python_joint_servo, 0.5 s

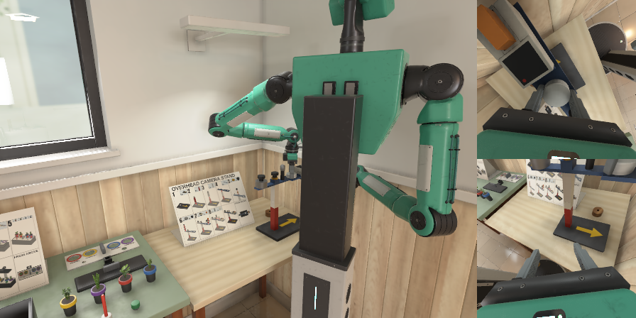R joints -11 7 -45 109 41 -72 114, 229 134 231, -20 74 -64, 97 26 1, 69. L joints 10 65 -44 128 -129 82 -9, 350 329 289, -1 0 -100, -88 -47 1, 50. Torso joints 939. Base. Camera -973 -241 766, 80 54 -26, 56 -83 -3
right.servo_j([-0.196, 0.117, -0.781, 1.900, 0.721, -1.255, 1.996])
right.gripper.move(0.069)
left.servo_j([0.180, 1.136, -0.776, 2.226, -2.258, 1.434, -0.163])
left.gripper.move(0.050)
torso.move(0.939)
base.move(0.000, 0.000, 0.000)

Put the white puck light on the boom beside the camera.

left.servo_j([0.181, 1.136, -0.775, 2.224, -2.256, 1.434, -0.164])
left.gripper.move(0.063)
